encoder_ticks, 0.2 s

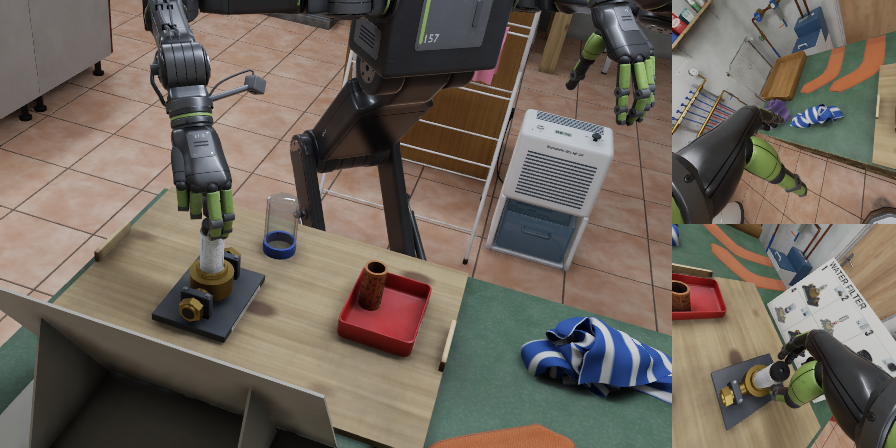R joints 104 102 -105 94 92 -52 -6, 395 -580 167, 2 2 -100, 100 -5 2, 42, tips 15 18 124, 24 75 125, 7 75 125, -10 40 66, -22 39 60. L joints 101 13 -70 92 64 -103 71, 505 -12 363, 0 0 -100, -100 0 0, 96, tips 15 12 123, 21 -106 124, 4 -106 125, -13 -107 122, -28 -104 102. Torso joints 425. Base. Camera 1204 -847 777, -71 41 -57, 42 90 12
3234,3205,855,3117,3092,1462,1983,42,15,18,124,24,75,125,7,75,125,-10,40,66,-22,39,60,3193,2196,1252,3093,2778,875,2859,96,15,12,123,21,-106,124,4,-106,125,-13,-107,122,-28,-104,102,425,0,0,2048

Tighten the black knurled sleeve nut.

3246,3165,838,2999,3313,1397,1613,42,15,18,124,24,74,125,7,75,125,-10,40,65,-21,39,60,3193,2197,1252,3093,2778,875,2859,96,15,12,123,21,-106,124,4,-106,125,-13,-107,122,-28,-104,102,425,0,0,2048
